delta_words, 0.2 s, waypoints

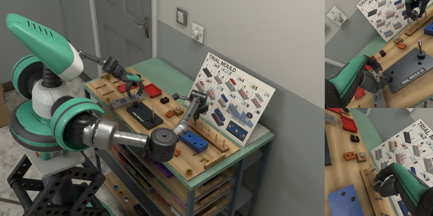R 163 1048 1297, 0 100 1, 22 -1 98, 4, tips 15 35 124, 24 56 126, 7 52 125, -10 40 66, -21 39 60. L -134 1014 1438, 2 100 1, -85 3 -53, 31, tips 16 -24 124, 24 -69 126, 7 -70 126, -10 -41 61, -22 -40 55. Base. Camera 1121, 0 61 79, 100 0 0

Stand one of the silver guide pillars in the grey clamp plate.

R right 0 close 3t500501500i500497500m500499500r500501499l501500500 L up 30 tipaway 0t500501500i500500500m500500500r500500502l501500501 B500500500
